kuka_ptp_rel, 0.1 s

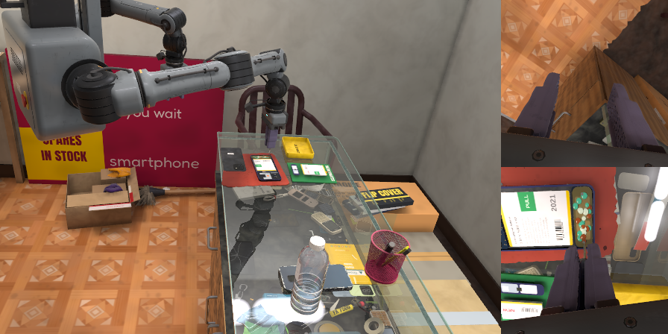R joints 100 13 -114 55 -78 20 146, 630 -171 1022, 0 0 -100, 25 97 0, 9. L joints 107 46 -106 107 -84 10 60, 472 251 1061, 0 0 -100, 100 0 0, 50. Torso joints 461. Base. Camera -260 -1246 1723, 52 69 -50, 82 -56 9

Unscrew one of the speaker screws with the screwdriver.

R: PTP_REL {A1 -0.14, A2 -0.06, A3 0.04, A4 -0.11, A5 0.06, A6 -0.05, A7 0.28}
R: GRIP(0.0)
